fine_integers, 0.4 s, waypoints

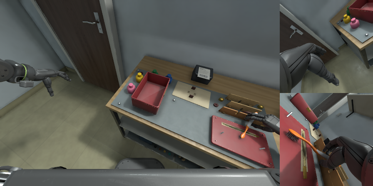R 327 -561 818, 53 14 -84, 67 53 51, 24, tips 12 21 104, 20 58 105, 5 57 105, -8 34 56, -18 32 50. L 441 369 959, 0 0 -100, -94 34 0, 81, tips 13 10 103, 18 -89 104, 3 -90 105, -11 -90 102, -24 -88 86. Base. Head 0 52. Camera 127 -1 1310, 62 0 -79, 0 -100 0
32697,-56069,81762,12320,23669,5366,2378,1236,2126,10416,2017,5809,10482,529,5719,10540,-791,3384,5556,-1770,3244,4981,44093,36919,95854,-17976,25736,57,8060,1265,1036,10330,1772,-8905,10425,335,-8955,10525,-1054,-9011,10210,-2364,-8789,8573,0,0,0,-17,9067

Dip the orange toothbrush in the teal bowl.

32459,-56192,82099,11045,24776,5496,907,1252,2665,10358,2017,5559,10444,528,5375,10426,-891,3384,5556,-1770,3344,4981,44085,36930,95852,-17981,25743,36,8060,1265,1036,10330,1772,-8905,10425,335,-8955,10525,-1054,-9011,10210,-2364,-8789,8573,-1,1,2,-11,9067
